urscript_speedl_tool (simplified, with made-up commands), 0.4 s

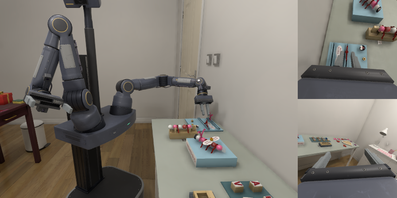R -338 164 523, 71 7 -70, -62 -42 -67, 110. L 369 347 958, 2 79 -62, -100 0 -3, 22. Base. Camera 442, 0 25 97, 100 0 0

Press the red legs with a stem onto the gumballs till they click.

right: speedl(in_tool([0.000, 0.000, 0.001, 0.00, 0.00, 0.00]), a=5)
right: rq_move(0)
left: speedl(in_tool([-0.002, -0.002, 0.081, 0.01, -0.02, 0.01]), a=5)
left: rq_move(214)
set_base([0.000, 0.000, 0.000])
